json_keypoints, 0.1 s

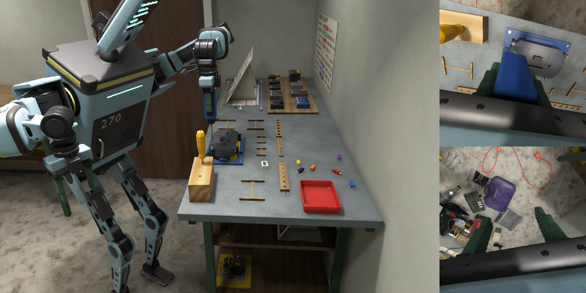R 352 -376 144, 1 0 -100, 17 99 0, 70. L 429 162 236, 1 0 -100, -45 89 -1, 42. Base. Camera 1134 -778 650, -52 73 -44, 83 56 -4
{"right": {"points": [351.7, -376.0, 264.5, 344.7, -420.0, 144.3, 360.0, -331.3, 144.6]}, "left": {"points": [427.7, 162.2, 355.6, 415.1, 189.7, 235.4, 443.2, 134.6, 235.7]}, "base": [0.0, 0.0, 0.000]}

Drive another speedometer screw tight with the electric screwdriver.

{"right": {"points": [351.3, -376.1, 264.3, 344.4, -420.1, 144.2, 359.6, -331.4, 144.5]}, "left": {"points": [427.7, 162.1, 356.6, 417.4, 185.2, 236.5, 441.0, 139.0, 236.8]}, "base": [0.1, 0.2, 0.000]}
